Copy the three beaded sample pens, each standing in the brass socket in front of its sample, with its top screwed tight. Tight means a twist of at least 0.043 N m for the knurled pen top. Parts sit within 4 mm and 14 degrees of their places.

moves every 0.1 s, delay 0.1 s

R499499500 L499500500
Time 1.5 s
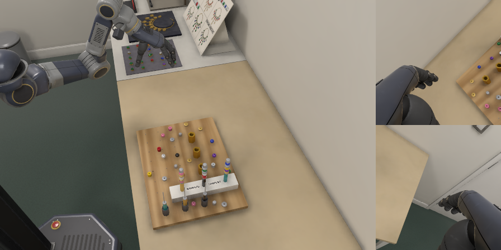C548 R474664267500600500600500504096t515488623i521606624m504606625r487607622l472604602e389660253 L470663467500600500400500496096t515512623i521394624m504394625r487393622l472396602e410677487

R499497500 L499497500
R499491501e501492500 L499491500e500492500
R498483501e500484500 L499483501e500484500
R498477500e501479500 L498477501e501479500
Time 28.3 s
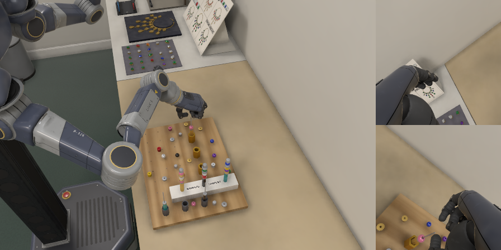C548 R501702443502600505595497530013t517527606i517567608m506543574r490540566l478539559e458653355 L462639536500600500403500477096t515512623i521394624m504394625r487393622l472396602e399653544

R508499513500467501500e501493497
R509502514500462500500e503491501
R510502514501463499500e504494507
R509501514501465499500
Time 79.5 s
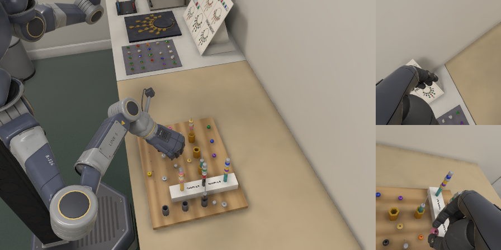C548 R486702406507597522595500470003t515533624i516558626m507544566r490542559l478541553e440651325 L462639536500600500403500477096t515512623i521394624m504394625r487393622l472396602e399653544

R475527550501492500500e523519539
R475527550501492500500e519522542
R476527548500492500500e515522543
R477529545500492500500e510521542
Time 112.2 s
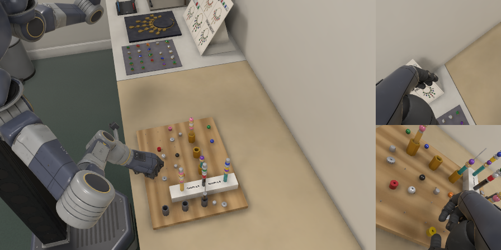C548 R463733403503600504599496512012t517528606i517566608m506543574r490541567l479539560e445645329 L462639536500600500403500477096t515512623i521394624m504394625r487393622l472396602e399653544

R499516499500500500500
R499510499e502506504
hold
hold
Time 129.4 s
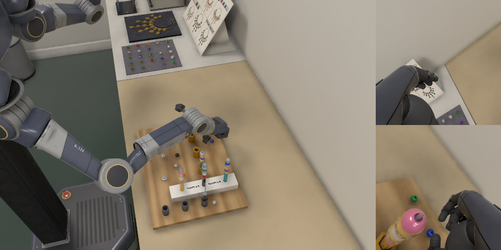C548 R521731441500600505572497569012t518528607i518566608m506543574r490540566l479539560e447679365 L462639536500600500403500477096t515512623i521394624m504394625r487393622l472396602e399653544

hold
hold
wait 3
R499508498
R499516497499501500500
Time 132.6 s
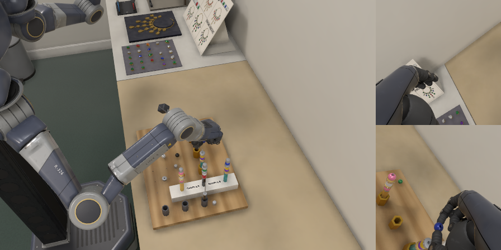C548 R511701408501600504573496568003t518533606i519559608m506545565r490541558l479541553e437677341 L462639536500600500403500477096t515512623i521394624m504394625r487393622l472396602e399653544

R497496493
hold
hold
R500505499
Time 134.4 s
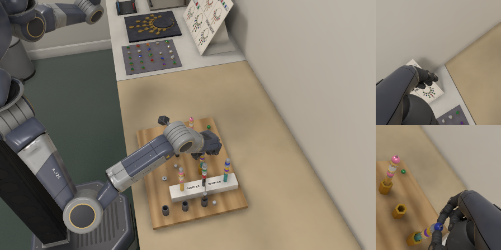C548 R510710405500600504573497568003t518533606i519559608m506545565r490542557l478541552e432681341 L462639536500600500403500477096t515512623i521394624m504394625r487393622l472396602e399653544

Rt500499500i500501500
Rt500497500i500502499
Rt500496501i500503499
Rt500496500i500504500
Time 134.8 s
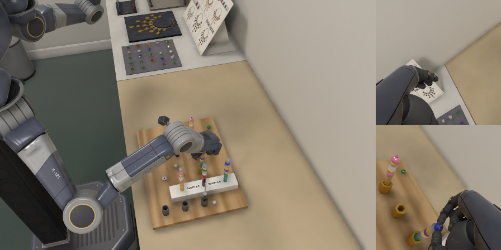C548 R510710405500600504573497568005t518532606i518561608m506545565r490542557l478541552e432681341 L462639536500600500403500477096t515512623i521394624m504394625r487393622l472396602e399653544

Rt500498500m500500502r500499502l500500501
Rm500499505r500500503l500499504
R499498500i499501500m500500506r500499504l500499503
R499494500i499501500m500500506l501498503
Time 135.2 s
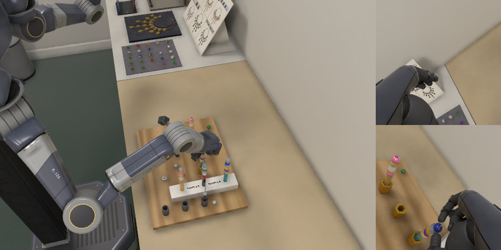C548 R510710405500600504573497568011t518529606i518564608m506544567r490541559l478541553e432681341 L462639536500600500403500477096t515512623i521394624m504394625r487393622l472396602e399653544

R499489500m500500504r500500502l501499503
R498483501501502500500m500499503r500500502l501499503
R497481503501506500500r500500502e506492498
R494489510500514500500r500500502l500500502
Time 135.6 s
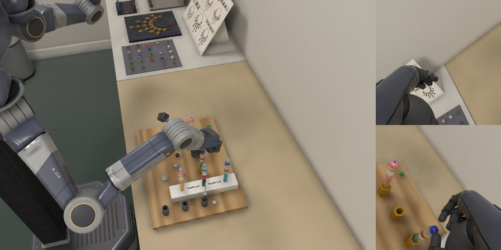C548 R510705406500600505574497567011t518529606i517566608m507544573r490541562l479539557e433680340 L462639536500600500403500477096t515512623i521394624m504394625r487393622l472396602e399653544

R490501517499524500500r500500502
R487509525500535500500r500500502
R485513531500542500500
R483515534500546500500
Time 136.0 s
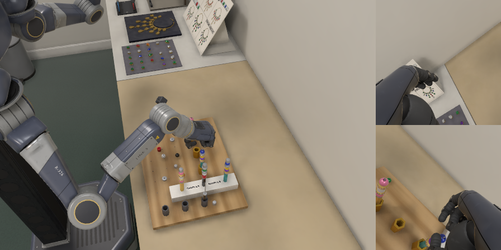C548 R506705415501600504596497529011t518529606i517566608m507543574r490541565l478539559e435685350 L462639536500600500403500477096t515512623i521394624m504394625r487393622l472396602e399653544

R482516535500548500500e520505552
R482516535499549500500e523497559
R483516535499549500500e521493567
R482516536499549500500e515489571
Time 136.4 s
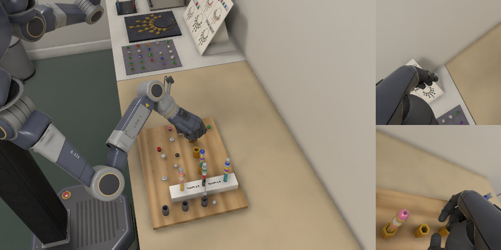C548 R498712430504600503590498457011t518529606i517566608m507543574r490541566l478539559e442685375 L462639536500600500403500477096t515512623i521394624m504394625r487393622l472396602e399653544

R482515535499547500500e509484571
R485512529500537500500e511475553
R489509520500527500500e519466531
R492507513500523500500e514470525
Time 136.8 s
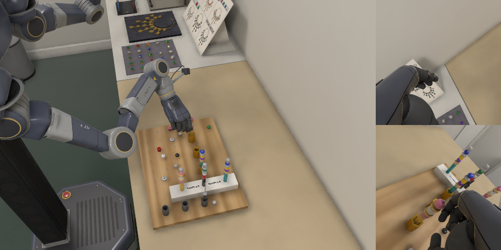C548 R491719444504600499548497412011t518529606i517566608m507543574r490541566l478539559e448675398 L462639536500600500403500477096t515512623i521394624m504394625r487393622l472396602e399653544

R494513510501518500500e504482524
R495522508501513500500e496492521
R497524504500508500500
R498519501
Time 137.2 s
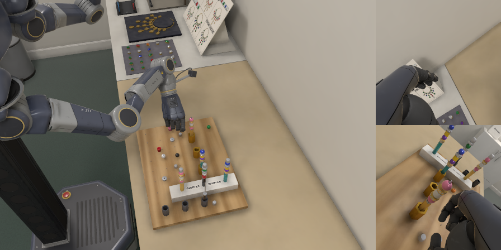C548 R489725448504600498525497403011t518529606i517566608m507543574r490541566l478539559e448670406 L462639536500600500403500477096t515512623i521394624m504394625r487393622l472396602e399653544

R499512499
hold
hold
hold
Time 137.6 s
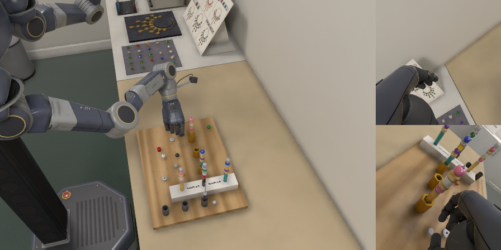C548 R489731449504600497523497403011t518529606i517566608m507543574r490541566l478539559e446671408 L462639536500600500403500477096t515512623i521394624m504394625r487393622l472396602e399653544

R499500499
R499504499
R499508499501500500500
R499513499
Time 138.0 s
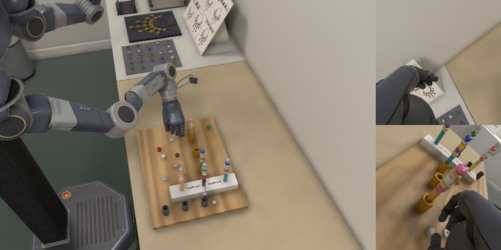C548 R489733449504600498523497403011t518529606i517566608m507543574r490541566l478539559e446671408 L462639536500600500403500477096t515512623i521394624m504394625r487393622l472396602e399653544

R499516499
R499513499
R499508499
R499504499
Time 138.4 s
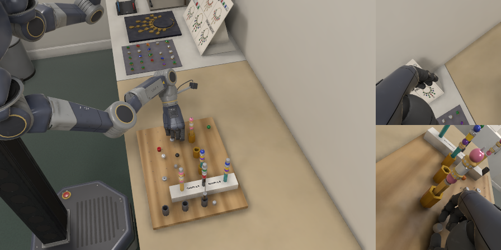C548 R489739449504600498523497403011t518529606i517566608m507543574r490541566l478539559e444672410 L462639536500600500403500477096t515512623i521394624m504394625r487393622l472396602e399653544

hold
hold
Rt499499501
hold
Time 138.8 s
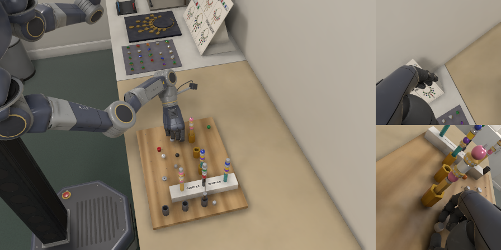C548 R489739449504600498523497403010t518529606i517566608m507543574r490541566l478539559e444672410 L461639536500600500403500477096t515512623i521394624m504394625r487393622l472396602e399653544

Rt499500501i500499500
Rt500504500i501495500
hold
Rt500504500i500495500
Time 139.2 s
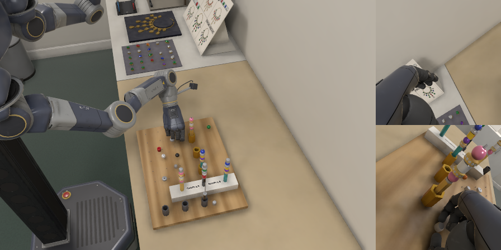C548 R489739449504600498523498403008t517530606i518563608m507543574r490541566l478539559e444672410 L462639536500600500403500477096t515512623i521394624m504394625r487393622l472396602e399653544

R499500498i500495500
R499497498i500495500
R499493498i500498500
R499483499t500500499i500499499
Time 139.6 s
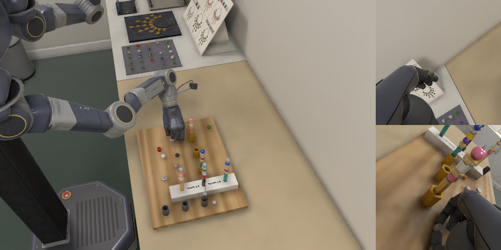C548 R489738449504600498523498403003t517532606i518558608m507543574r490541566l478539559e444672410 L462639536500600500403500477096t515512623i521394624m504394625r487393622l472396602e399653544

R499473499t501502498i501498498m500500497r500500497l501501498
R499467498
R499466498t501504499i501496499m500500497r500500497l501501497
R500466499i500496499m500500497r500500497e515480496
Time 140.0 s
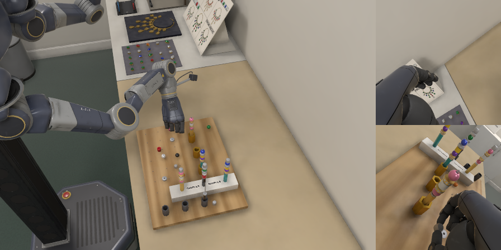C548 R489726449504600498523498403002t518533605i519558607m507543571r490541563l479540558e446671407 L462639536500600500403500477096t515512623i521394624m504394625r487393622l472396602e399653544

R500465500500499500500m500500497l500500498e525461492
R501463496500494500500t500503499m500500497r500500497l500500498e528454487
R502464492500487501500i501496498m500500497l500500498e524457481
R503472487500476501500m500500497r500501497l500501498e519470470
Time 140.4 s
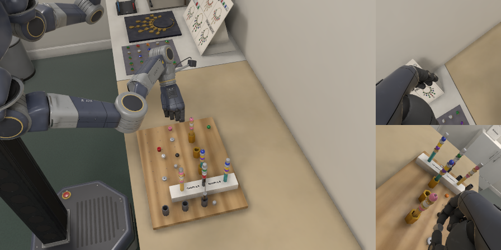C548 R490711449505600499530497405002t518534606i518558608m507543568r490541560l479540555e456657403 L462639536500600500403500477096t515512623i521394624m504394625r487393622l472396602e399653544

R506481483500466500500
R508490480500459500500
R509495479500454500500m500501499r500501499l500501499e506488441
R508496479500452500500e501484437
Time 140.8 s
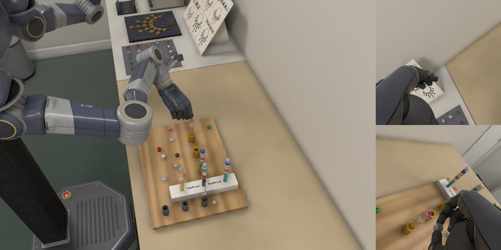C548 R493704442505600501576497435002t518534606i519558608m507543565r490542558l478541553e463648385 L462639536500600500403500477096t515512623i521394624m504394625r487393622l472396602e399653544

R508497480500452500500e494485435
R508498480500452500500e486488433
R508497480500452500500e480489437
R508497482501455500500e478488447
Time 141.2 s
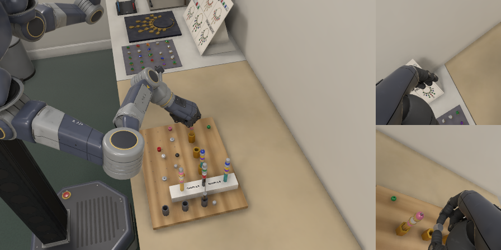C548 R497703433503600503600497504002t518534606i519558608m507544565r490542558l478542552e461642356 L462639536500600500403500477096t515512623i521394624m504394625r487393622l472396602e399653544

R508497484501458501500e480486460
R506498486501464500500e484486472
R506497488502470500500
R506497489501473500500
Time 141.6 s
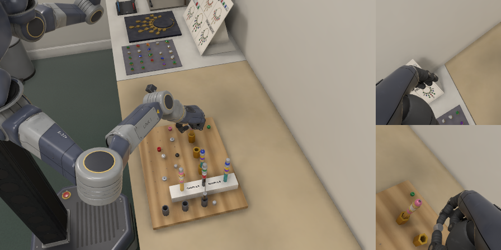C548 R500702426500600504580498560002t518534606i519558608m507544565r490542558l478542552e453635337 L462639536500600500403500477096t515512623i521394624m504394625r487393622l472396602e399653544

R507497489501473500500
R506498489501473500500
R505498489500472499500e496534501
R504498490500471499500e498541508
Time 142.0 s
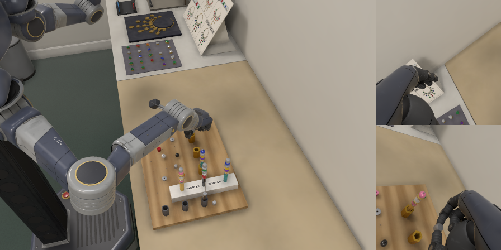C548 R503701421498600504549497587002t518534606i519558608m507544565r490542558l478542552e449638332 L462639536500600500403500477096t515512623i521394624m504394625r487393622l472396602e399653544

R504499488500467500500e503537517
R505499485500461500500
R506498484500456500500
R507497483500453500500
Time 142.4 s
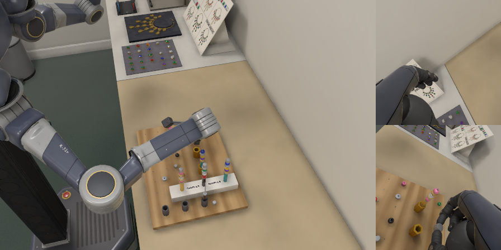C548 R506701415496600504497496600002t518534606i519558608m507544565r490542558l478542552e450652338 L462639536500600500403500477096t515512623i521394624m504394625r487393622l472396602e399653544

R507497483500453500500e528479551
R506497484499458499500e527475554
R505496487499466499500e518479552
R502496491499477499500
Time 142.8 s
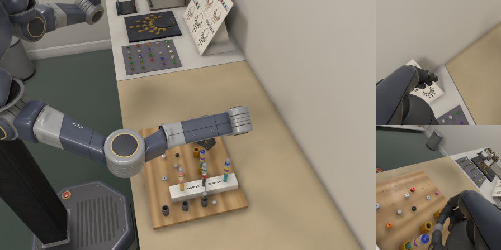C548 R509700409495600502436495577002t518534606i519558608m507544565r490542558l478542552e461645358 L462639536500600500403500477096t515512623i521394624m504394625r487393622l472396602e399653544

R501497494499487499500
hold
hold
hold
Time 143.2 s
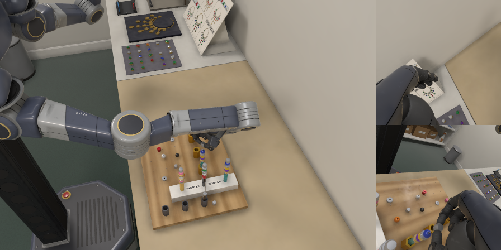C548 R510700407495600501424496565002t518534606i519558608m507544565r490542558l478542552e464642369 L462639536500600500403500477096t515512623i521394624m504394625r487393622l472396602e399653544

hold
R498504500499500499500
R498509500
R498511499
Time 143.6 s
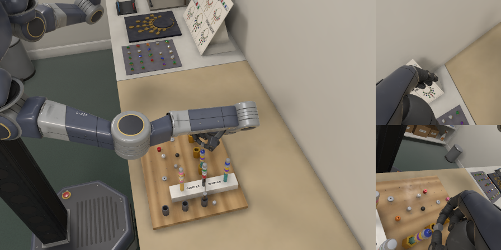C548 R510701407496600500424497565002t518534606i519558608m507544565r490542558l478542552e464642369 L462639536500600500403500477096t515512623i521394624m504394625r487393622l472396602e399653544

R498510499
R498508499
R498505500
R498503500
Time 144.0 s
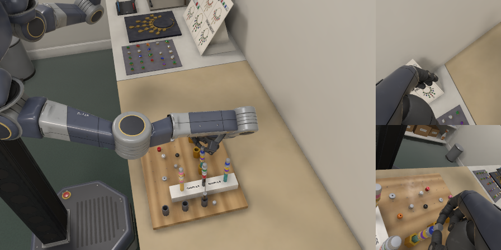C548 R510706407496600500424497565002t518534606i519558608m507544565r490542558l478542552e464644371 L462639536500600500403500477096t515512623i521394624m504394625r487393622l472396602e399653544

R498502499
hold
hold
R499501499499513500500t500503499
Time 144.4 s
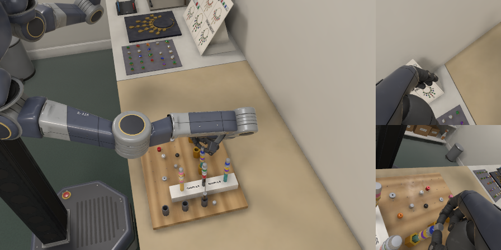C548 R510706407496600500424497565002t518534606i519558608m507544565r490542558l478542552e464645371 L461639536500600500403500477096t515512623i521394624m504394625r487393622l472396602e399653544

R499501499499528499500i501495498m500501499r500501499l501500499
R498501497500538499500e481513441
R498501497501545499500l500500499
R499501498501550499500e469515445
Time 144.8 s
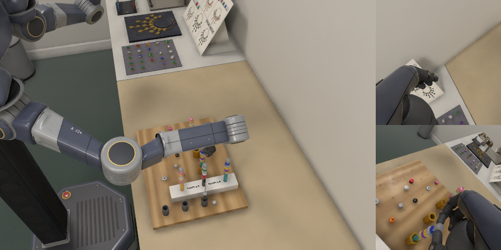C548 R510706407497600499460499591002t518534606i519558607m507545564r490543557l479542552e459648354 L462639536500600500403500477096t515512623i521394624m504394625r487393622l472396602e399653544

R499501499501551500500e468509452
R498501500502548500500
R498501499501543499500e478496471
R499501499500539499500
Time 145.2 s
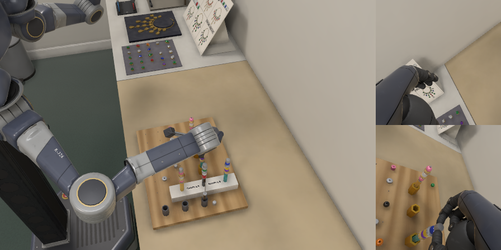C548 R510706406498600503539498592002t518534606i519558607m507545564r490543557l478542551e445650330 L461639536500600500403500477096t515512623i521394624m504394625r487393622l472396602e399653544

R498501499501536499500
R498502499501533499500
R498502499500532500500e500493498
R498502499500533500500
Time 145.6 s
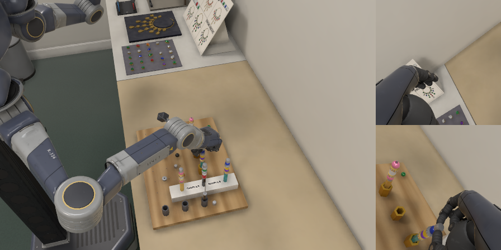C548 R510706406501600503579498561002t518534606i519558607m507545564r490543557l478542551e443645326 L462639536500600500403500477096t515512623i521394624m504394625r487393622l472396602e399653544

R498502499500534500500
R498501499500535500500
R498501499500542499500e515513521
R498502500500549499500
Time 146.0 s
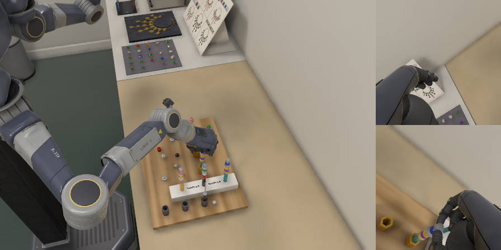C548 R510706406502600503600497509002t518534606i519558607m507545564r490543557l478542551e446649331 L462639536500600500403500477096t515512623i521394624m504394625r487393622l472396602e399653544

R498501500500552499500e526513542
R498501499499553500500
R498502499499553500500e523510551
R497501500499553500500
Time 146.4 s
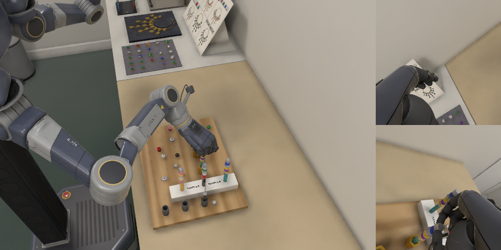C548 R510706405504600501582497443002t517534606i519558608m507545564r490543557l478542551e454653345 L462639536500600500403500477096t515512623i521394624m504394625r487393622l472396602e399653544

R497501500499553500500e514509553
R497502500499553500500e512501551
R497503500499553500500e514480546
R497502500500552500500e514465542
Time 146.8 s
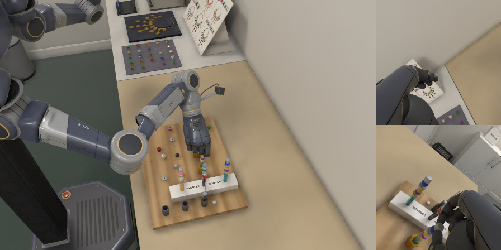C548 R509707406503600496505496400002t518534606i519557607m507545564r490543557l478542551e462653372 L462639536500600500403500477096t515512623i521394624m504394625r487393622l472396602e399653544

R499498500500545499500e509469537
R499498500500536500500e503480532
R499498499501522500500
R499498499
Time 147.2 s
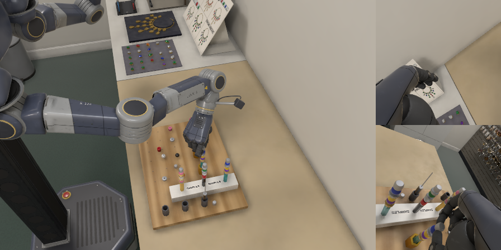C548 R509707406501600495454496411003t517534606i519557608m507545564r490543557l478542551e464644383 L462639536500600500403500477096t515512623i521394624m504394625r487393622l472396602e399653544

Rt501504498m500500499r500500499
hold
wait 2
Rt501502499i500497499
R498499499500497500500t500501500i500499500
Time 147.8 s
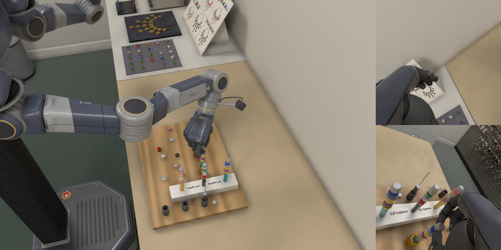C548 R509707406501600496452497412003t518534606i519557608m507545563r490543556l478542551e464643384 L462639536500600500403500477096t515512623i521394624m504394625r487393622l472396602e399653544

R498499498500487500500t500499500i500501500e502494493
R499499498500474500500t500497500i500503499
R499499498500461500500t500496500i500504500
R499499497500452500500t500495500i500506500m500499502r500499502l500499501
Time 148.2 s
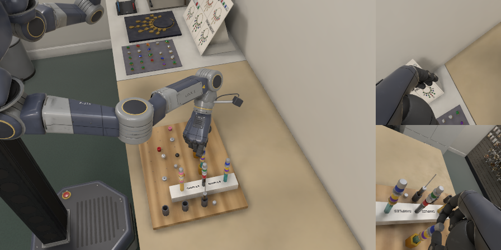C548 R509707406502600496472496404005t518532607i519559608m507545563r490543556l478542551e464641379 L462639536500600500403500477096t515512623i521394624m504394625r487393622l472396602e399653544

R499499497500449500500t500497500i499505500m500499505l500500503e498485464
R500499498500449501500t500499500m500500506r500498506l500499504
R500499499500449501500m500500506r500499504l501497504e491482459
R500499499500448500500m500500506l501498504
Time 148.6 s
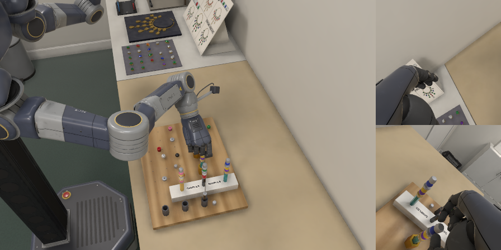C548 R510706405504600498546496411012t518528607i518565608m507544567r490542559l478541554e463635362 L462639536500600500403500477096t515512623i521394624m504394625r487393622l472396602e399653544

R500499499500448500500r500500502l501499504e483485456
R500499499501449500500m500499504
R500499500501449500500r500500502e477487460
R500499500500450500500r500500502l500500501
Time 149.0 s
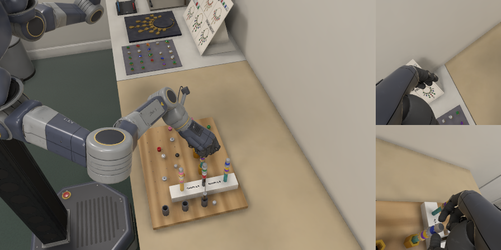C548 R510706405504600501596497472011t518528607i518565608m507544573r490541563l479539558e456629342 L462639536500600500403500477096t515512623i521394624m504394625r487393622l472396602e399653544

R501498500501460500500e483487478
R501499500501470500500r500500502e492481493
R500499500501475501500
R500498500501476501500r500499501
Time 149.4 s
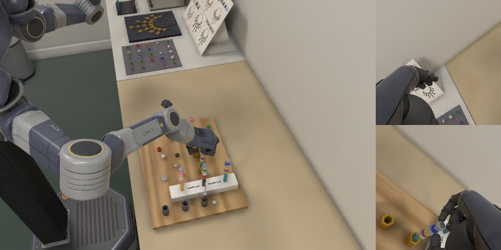C548 R510706406502600502592498539011t518528607i518565608m507543574r490541565l478539559e449619333 L462639536500600500403500477096t515512623i521394624m504394625r487393622l472396602e399653544

R501498500501477500500
R501498500500479499500
R500499500500479499500e493539485
R499500500500478500500e492550486
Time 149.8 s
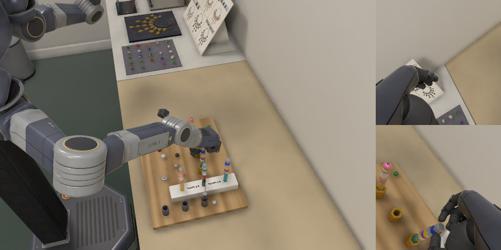C548 R510706406501600503577497564011t518528607i518565608m507543574r490540566l478539559e448620331 L462639536500600500403500477096t515512623i521394624m504394625r487393622l472396602e399653544

R499500500500477500500e494550494
R499499501500471500500e499552505
R499499501500464500500e505550517
R498500501500458500500
